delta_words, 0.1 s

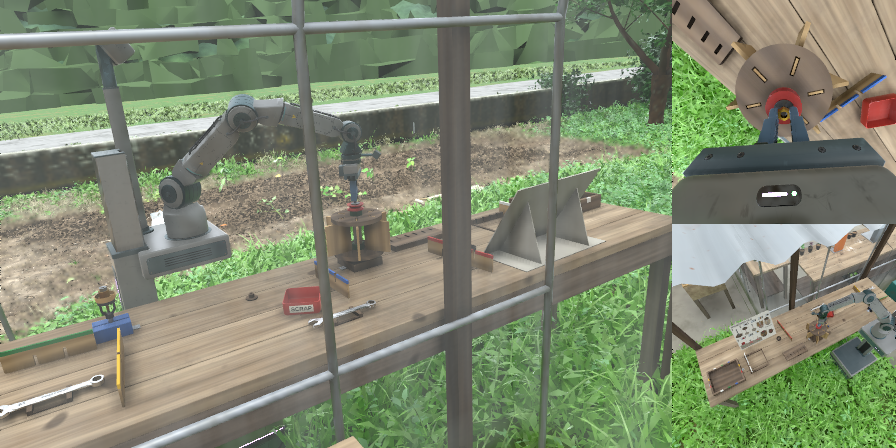R 28 414 1659, 0 100 1, -15 1 -99, 16. Base. Camera 1464, -3 29 96, 100 9 0

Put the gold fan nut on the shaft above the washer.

R down 4 tipaway 0 close 16 B500500500
